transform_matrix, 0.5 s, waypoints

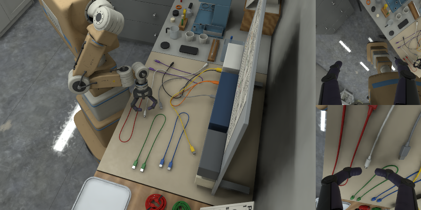R 58 -422 34, -13 -25 -96, 90 -44 0, 27, tips 0 -22 130, 0 22 130. L 358 198 556, 0 0 -100, 0 -100 0, 126, tips 0 75 146, 0 -74 147. Base. Camera -298 -1099 1177, 31 48 -82, 82 -57 -3
right matrix: 0.427 0.896 -0.126 0.058 0.859 -0.445 -0.255 -0.422 -0.284 0.001 -0.959 0.034; gripper: 0.027; thumb: 0.000 -0.022 0.130; index: 0.000 0.022 0.130
left matrix: 1.000 0.001 -0.003 0.358 0.001 -1.000 0.001 0.198 -0.003 -0.001 -1.000 0.556; gripper: 0.126; thumb: 0.000 0.075 0.146; index: 0.000 -0.074 0.147
base: 0.000 0.000 0.000

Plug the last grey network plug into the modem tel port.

right matrix: 0.426 0.896 -0.124 0.075 0.860 -0.444 -0.253 -0.415 -0.281 0.001 -0.960 0.054; gripper: 0.028
left matrix: 1.000 0.001 -0.002 0.358 0.001 -1.000 0.000 0.198 -0.002 0.000 -1.000 0.556
base: 0.000 0.000 0.001
